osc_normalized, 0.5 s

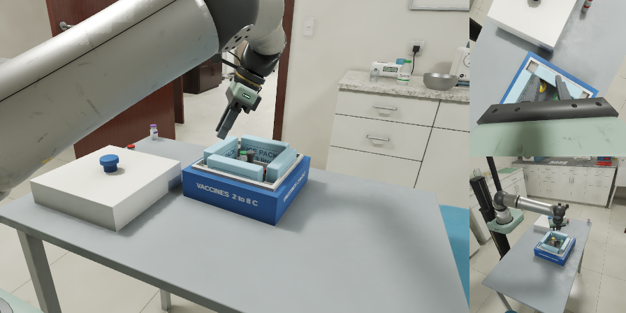R 607 -68 946, -22 37 -90, 86 51 0, 31. Camera -23 -378 1190, 84 37 -40, 41 -91 3

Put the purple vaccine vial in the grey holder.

[0.205, 0.427, -0.065, 0.005, -0.001, -0.584, 0.39]
